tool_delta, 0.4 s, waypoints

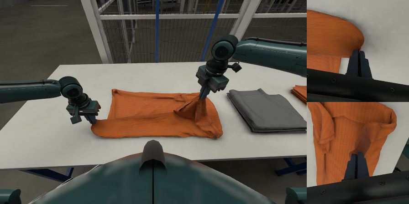R 216 367 367, -1 100 1, 39 1 -92, 2. L -286 478 309, -1 100 -1, -100 -1 1, 3. Base. Head 0 48. Camera 1340, 0 74 67, 100 0 0

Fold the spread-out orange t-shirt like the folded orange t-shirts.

R479530482500500498498 L509495494500500500497 E500500
